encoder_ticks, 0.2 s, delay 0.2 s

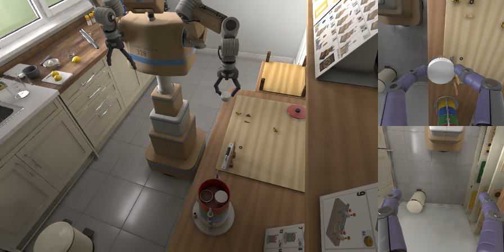R joints 153 -13 -123 72 -64 73 83, 344 -29 393, 0 0 -100, 0 100 0, 126, tips 0 -74 146, 0 74 147. L joints 142 -1 112 102 57 46 80, 316 504 293, 0 0 -100, -8 100 0, 41, tips 0 29 146, 0 -28 146. Torso joints 575. Base. Camera 1119 637 957, -62 -27 -74, -32 94 -7
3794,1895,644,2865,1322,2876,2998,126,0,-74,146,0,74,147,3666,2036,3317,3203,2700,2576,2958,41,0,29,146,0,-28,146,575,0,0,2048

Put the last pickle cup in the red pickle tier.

3792,1892,638,2860,1325,2879,2995,126,0,-74,146,0,74,147,3664,2038,3320,3198,2700,2578,2963,26,0,12,141,0,-5,138,575,12,1,2048
